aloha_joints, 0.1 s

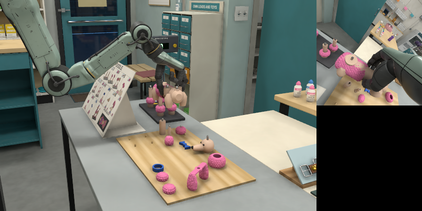R joints 10 13 113 8 -89 -12, 621 -49 981, 0 -1 -100, 100 8 0, 42, tips 20 25 149, 30 87 150, 8 86 149, -13 51 68. Torso joints 718. Camera 206 -1209 1327, 29 90 -32, 95 -30 0
[0.176, 0.221, 1.971, 0.140, -1.559, -0.213, 0.37, 0.020, 0.025, 0.149, 0.030, 0.087, 0.150, 0.008, 0.086, 0.149, -0.013, 0.051, 0.068, 0.718]

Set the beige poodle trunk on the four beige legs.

[0.037, 0.254, 1.971, 0.068, -1.584, -0.091, 0.24, 0.023, 0.058, 0.139, 0.029, 0.070, 0.146, 0.007, 0.071, 0.144, -0.013, 0.051, 0.068, 0.718]
